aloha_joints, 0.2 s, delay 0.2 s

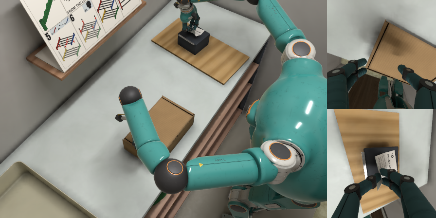R joints 112 76 -85 79 -90 101 -42, 551 -421 146, -12 -31 -94, -34 -88 33, 0, tips 0 -8 145, 12 3 146, -12 6 145. L joints 116 67 -85 91 -69 93 -33, 513 214 143, -17 0 -99, 15 -99 -2, 70, tips 0 46 145, 12 -41 147, -12 -41 146. Torso joints 408. Base. Camera 228 743 1195, 21 -53 -82, -93 -37 0
[2.031, 1.162, -1.480, 1.581, -1.211, 1.617, -0.575, 0.55, 0.000, 0.046, 0.145, 0.012, -0.041, 0.147, -0.012, -0.041, 0.146, 1.946, 1.323, -1.482, 1.387, -1.572, 1.764, -0.735, 0.00, 0.000, -0.008, 0.145, 0.012, 0.003, 0.146, -0.012, 0.006, 0.145, 0.408, 0.000, 0.000, 0.000]

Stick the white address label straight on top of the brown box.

[1.940, 1.275, -1.401, 1.651, -1.202, 1.469, -0.843, 0.44, 0.000, 0.039, 0.145, 0.012, -0.033, 0.147, -0.012, -0.034, 0.146, 1.984, 1.382, -1.456, 1.378, -1.556, 1.809, -0.798, 0.00, 0.000, 0.002, 0.141, 0.012, -0.003, 0.144, -0.012, 0.000, 0.143, 0.408, 0.000, 0.000, 0.000]
